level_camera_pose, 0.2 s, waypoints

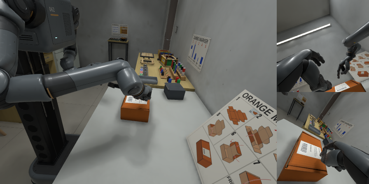R 42 345 543, 12 97 21, 47 -24 85, 0, tips 35 77 94, 30 110 121, 6 40 65, -13 37 59. L -172 280 674, 86 37 -36, -41 91 -6, 62, tips 17 -7 124, 27 -86 125, 6 -86 125, -13 -40 67. Base. Camera 1249, 4 47 88, 100 -8 0
R510586386512597521547476585000t500500500i500500500m500500500r500500500 L457570419586537464459591494062t500500500i500500500m500500500r500500500 B500500500

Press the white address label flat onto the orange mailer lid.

R501581378507599512555486582000m500501500 L457570419586536465459591494063 B500500499
